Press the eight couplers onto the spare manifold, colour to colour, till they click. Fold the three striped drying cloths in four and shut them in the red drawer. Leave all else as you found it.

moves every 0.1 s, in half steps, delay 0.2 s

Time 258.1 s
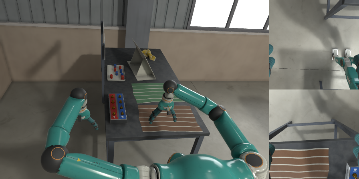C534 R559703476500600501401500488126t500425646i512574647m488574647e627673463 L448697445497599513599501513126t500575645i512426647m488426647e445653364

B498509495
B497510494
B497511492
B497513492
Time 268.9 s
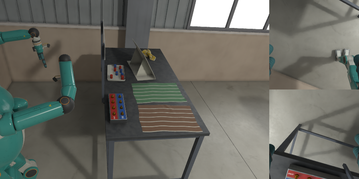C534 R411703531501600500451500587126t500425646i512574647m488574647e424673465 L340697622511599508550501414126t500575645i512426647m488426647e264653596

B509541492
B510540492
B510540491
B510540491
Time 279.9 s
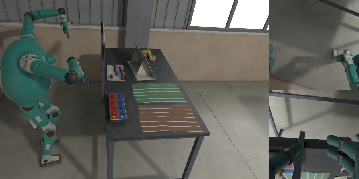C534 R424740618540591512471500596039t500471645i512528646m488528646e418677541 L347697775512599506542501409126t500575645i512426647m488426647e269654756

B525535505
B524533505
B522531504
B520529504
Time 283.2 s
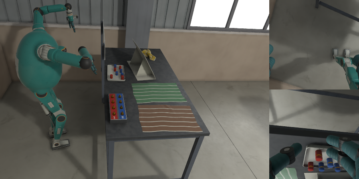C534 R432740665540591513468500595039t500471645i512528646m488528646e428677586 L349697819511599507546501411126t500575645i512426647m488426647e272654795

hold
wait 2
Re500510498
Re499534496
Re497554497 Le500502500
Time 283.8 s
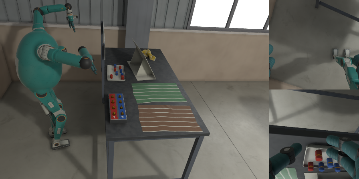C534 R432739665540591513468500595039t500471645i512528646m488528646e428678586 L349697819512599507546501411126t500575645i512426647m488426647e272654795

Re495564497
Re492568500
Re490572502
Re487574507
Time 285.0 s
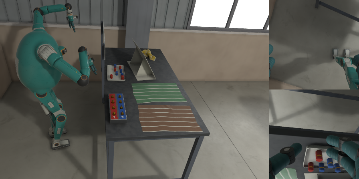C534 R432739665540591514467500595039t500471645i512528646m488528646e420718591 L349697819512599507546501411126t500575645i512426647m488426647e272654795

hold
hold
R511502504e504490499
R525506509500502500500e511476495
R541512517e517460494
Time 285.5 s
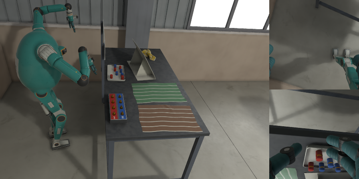C534 R432740665540591514467500595039t500471645i512528646m488528646e421718590 L349697819511599507546501411126t500575645i512426647m488426647e272654795

R554514522500502500500e519452496
R561514523e519456502 Le500502500
R563516523502502502500e514476509
R563518524502504502500e508494517 Le501506504
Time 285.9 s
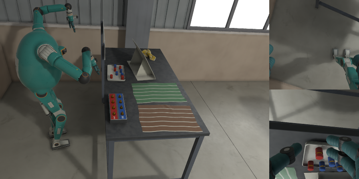C534 R442742669541591512469501595039t500471645i512528646m488528646e425708590 L349697819512599507546501411126t500575645i512426647m488426647e271653795

R561516525
R552512519
R536512514500502500500
R521506510
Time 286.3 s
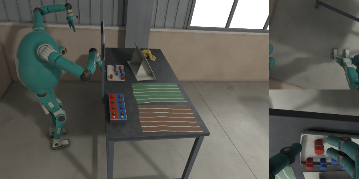C534 R455746674540591512471500596039t500471645i512528646m488528646e426708594 L349697819512599507546501411126t500575645i512426647m488426647e272654795

hold
hold
hold
R507504505
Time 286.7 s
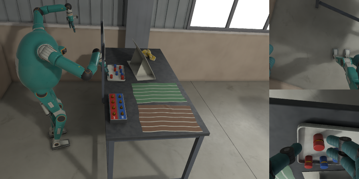C534 R459747675540591512472500596039t500471645i512528646m488528646e427708596 L349697819511599507546501411126t500575645i512426647m488426647e272654795

R516508509
R524514515
R529520518
R528528516
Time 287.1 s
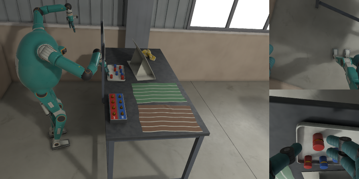C534 R461748677540591512472500596039t500471645i512528646m488528646e427709598 L349697819511599507546501411126t500575645i512426647m488426647e272654795

R524530513
R516526507
R511520504502500498500
R504512501
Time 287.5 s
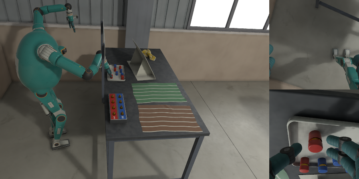C534 R467754680540591512471500596039t500471645i512528646m488528646e427711601 L349697819511599507546501411126t500575645i512426647m488426647e272654795

hold
R500500500
hold
hold
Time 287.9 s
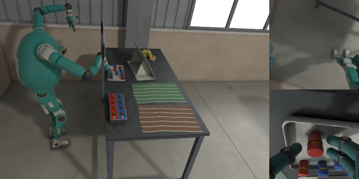C534 R468756680541590512471500596039t500471645i512528646m488528646e426712601 L349697819511599507546501411126t500575645i512426647m488426647e272654795

Rt500504500i500496500m500496500
hold
Rt500504500i500496500m500496500
Rt500504500i500496500m500496500
Rt500504500i500496500m500496500
Rt500504500i500496500m500496500
Rt500504500i500496500m500496500
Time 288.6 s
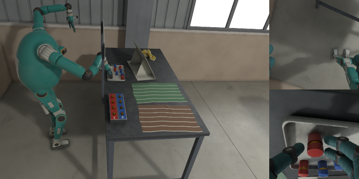C534 R468756680541590512472500596029t500477645i512523646m488523646e426712601 L349697819511599507546501411126t500575645i512426647m488426647e272654795

Rt500504500i500496500m500496500
Rt500504500i500496500m500496500
Rt500499500i500501500m500496500
Rt500499500i500501500m500499500
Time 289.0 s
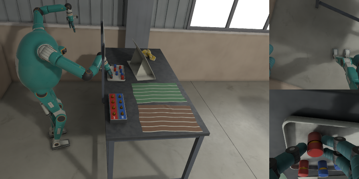C534 R468756680541590512472500596021t500481645i512519646m488519646e426712601 L349697819511599507546501411126t500575645i512426647m488426647e272654795

Rt500511496i500492498m500493498
Rt500522491i500484495m500486495
Rt500519492i500486495m500487495
Ri500485495m500485494
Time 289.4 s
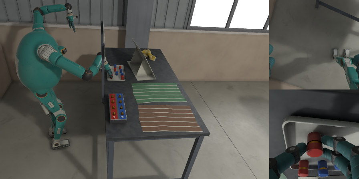C534 R468756680541590512472500596018t500482645i512518646m488517646e426712601 L349697819511599507546501411126t500575645i512426647m488426647e272654795

R498496500t500517492i500484494m500483493
R496488499t500518492i500483493
R494478499
R492468500500500502500t500519491i500483493m500483493
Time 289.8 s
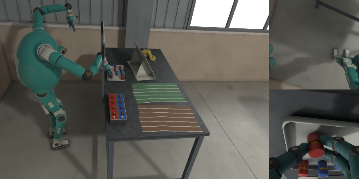C534 R468756680541590512471500596016t500484644i512518646m488517646e427711600 L349697819511599507546501411126t500575645i512426647m488426647e272654795

R490466500m500482493
R492472500t500520491i500482493
R496484499t500520490m500481492
R498492498t500521490i500481492
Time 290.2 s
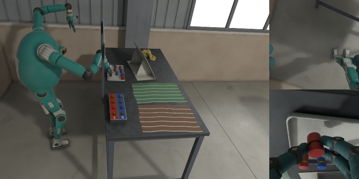C534 R466749680540591513471499596016t500484644i512517646m488517646e428709600 L349697819512599507546501411126t500575645i512426647m488426647e272654795

hold
Rt500522489m500480491
Ri500480492
R496500493t500523488i500480491m500479490
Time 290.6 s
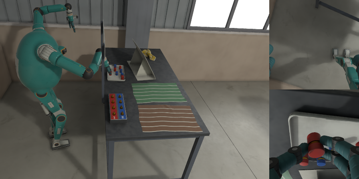C534 R465748680540591512472500596015t500484644i512517646m488517646e428708600 L349697819511599507546501411126t500575645i512426647m488426647e272654795

R489498478
R480496459t500524488i500479491m500478490
R470494441
R464494432498500500500
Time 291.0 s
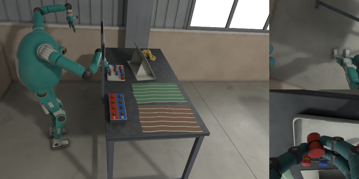C534 R463747675540591512472500596015t500485644i512517646m488516646e427708595 L349697819511599507546501411126t500575645i512426647m488426647e272654795

R463494428
R463492428
R463492430500500500500
R465494430
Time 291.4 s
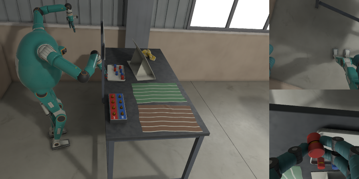C534 R455746660540591512472500596015t500485644i512517646m488516646e421704580 L349697819512599507546501411126t500575645i512426647m488426647e272654795

R463494428
R463492428
R465494428
R465494430
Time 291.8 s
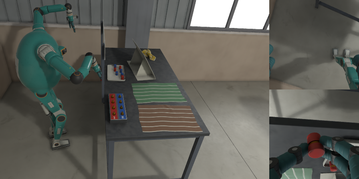C534 R447744644541591512472500596015t500485644i512517646m488516646e412696564 L349697819512599507546501411126t500575645i512426647m488426647e272654795

R465492430
R471492435
R479494443
R485496452500498500500
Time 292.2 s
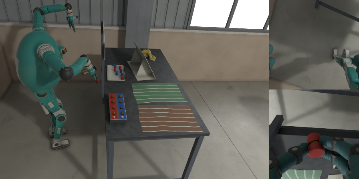C534 R440743629540591512472500596015t500485644i512517646m488516646e399676551 L349697819512599507546501411126t500575645i512426647m488426647e272654795

R489496451e461322546
R496494439498498500500 Le500500500
R505490425500498500500
R508490420
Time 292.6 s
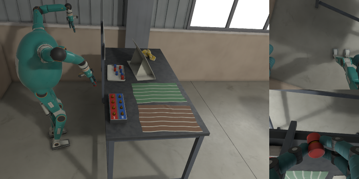C534 R437742617541591512470501596015t500485644i512516646m488516646e390641558 L349697819511599507546501411126t500575645i512426647m488426647e271652794

R511486422500496500500
R511492422
R515494423500498500500
R524492427500498500500
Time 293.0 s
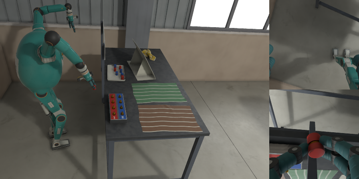C534 R439739600540591513469501595015t500485644i512516646m488516646e381625567 L349697819512599507546501411126t500575645i512426647m488426647e272654795

R529492438500496500500
R529496454500496500500e522492532
R527498465500496500500 Le500500500
R525498467
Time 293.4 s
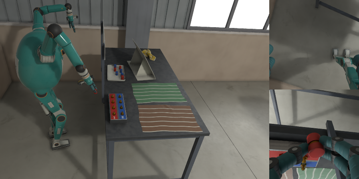C534 R444738586540591514466500594015t500485644i512516646m488516646e385619578 L349697819511599507546501411126t500575645i512426647m488426647e272653795

R533498466500498500500
R548496466500496498500
R560496474500494498500e532520507
R568498493500494500500e536524506 Le500500500
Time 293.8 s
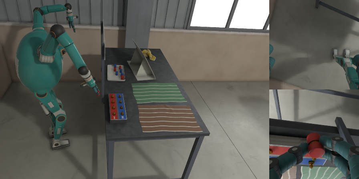C534 R452737579539591515464500593015t500485644i512516646m488516646e390621580 L349697819512599507546501411126t500575645i512426647m488426647e272654795

R563498506500496500500e532522505
R550498511500496498500e523518503
R531500509e516514500 Le500500500
R513498505
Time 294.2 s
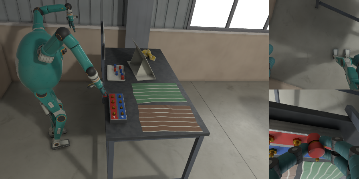C534 R465737579539591516460500592014t500485644i512516646m488516646e397626581 L349697819511599507546501411126t500575645i512426647m488426647e272655795

R504498501
hold
R500500500
R505498503503500503500
